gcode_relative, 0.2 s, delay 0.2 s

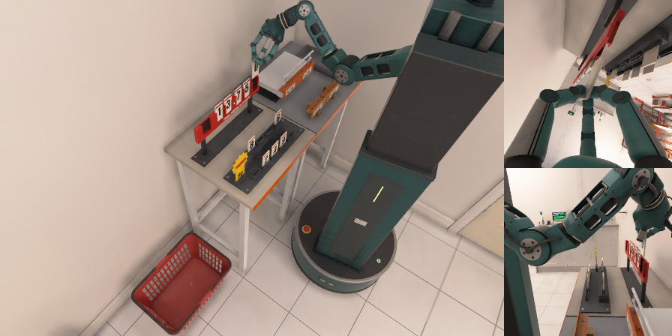R 58 584 275, -71 18 -68, -22 -97 -3, 1, tips 0 -13 152, 6 4 151, -6 3 152. Base. Camera -944 158 1086, 54 23 -81, 43 -90 3

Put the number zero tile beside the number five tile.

G91 G1 X-0.4 Y-0.2 Z-0.5 A0.0 B0.0 C0.0 S4.4
M100 (index) 0.0 0.0 1.0
M100 (middle) 0.0 -1.0 0.0
